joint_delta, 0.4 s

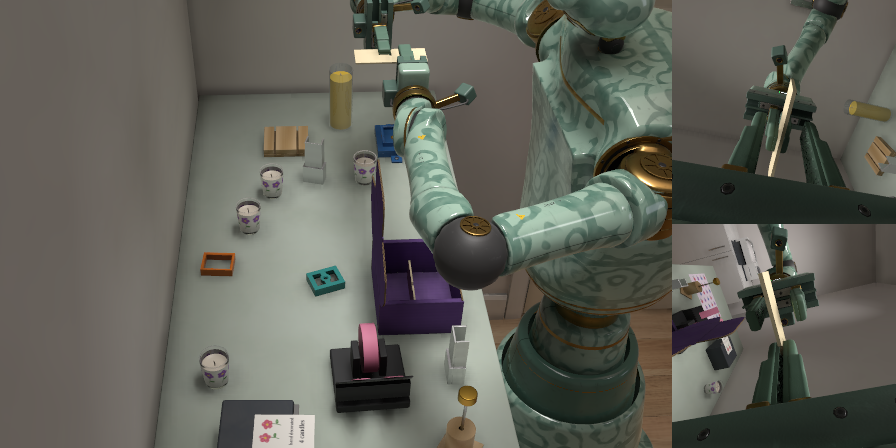R joints 54 68 -35 119 -39 59 -172, 404 -154 393, 0 100 0, 0 0 100, 2. L joints 104 31 -94 122 106 5 76, 373 -120 392, 0 -100 0, 1 0 -100, 35. Torso joints 321. Base. Camera 571 1191 1170, -5 -76 -65, -100 6 0

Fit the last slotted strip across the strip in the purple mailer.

R500500500500500500500498 L521484479491510522489500 B500500500
